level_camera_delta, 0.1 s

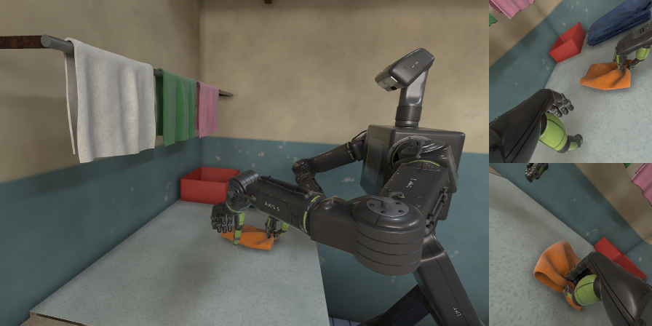R 123 463 855, -31 94 11, -89 -33 31, 1, tips 15 37 124, 20 55 126, 2 53 125, -13 47 121, -28 49 110. L -23 355 656, -3 100 8, 40 9 -91, 49, tips 14 -15 125, 21 -79 125, 4 -79 125, -13 -80 121, -28 -82 109. Base. Camera 487, 1 21 98, 100 -4 0

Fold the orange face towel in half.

R499485500500500499499t505535481i499476489m503489495r500500500l500501500 L500500500500500500499t500500500i500500500m500499500r500500500l500501500 B500500500
